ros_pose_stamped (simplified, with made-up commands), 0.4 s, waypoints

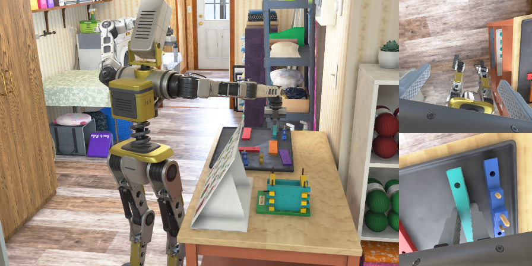R 578 -407 34, 0 0 -100, 38 -93 0, 17. L 381 133 403, 0 0 -100, 0 -100 0, 110. Base. Camera -1462 -1214 797, 80 50 -34, 52 -85 -3
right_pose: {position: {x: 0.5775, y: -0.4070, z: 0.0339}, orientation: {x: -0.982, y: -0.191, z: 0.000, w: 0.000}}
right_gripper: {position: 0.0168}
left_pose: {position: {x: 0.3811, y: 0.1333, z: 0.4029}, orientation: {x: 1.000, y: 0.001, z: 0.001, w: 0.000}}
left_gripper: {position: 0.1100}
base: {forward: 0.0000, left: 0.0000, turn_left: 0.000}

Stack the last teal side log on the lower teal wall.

right_pose: {position: {x: 0.5501, y: -0.4211, z: 0.0998}, orientation: {x: -0.990, y: -0.141, z: 0.001, w: 0.000}}
right_gripper: {position: 0.0000}
left_pose: {position: {x: 0.3810, y: 0.1334, z: 0.4030}, orientation: {x: 1.000, y: 0.001, z: 0.001, w: 0.000}}
base: {forward: -0.0001, left: 0.0000, turn_left: 0.000}
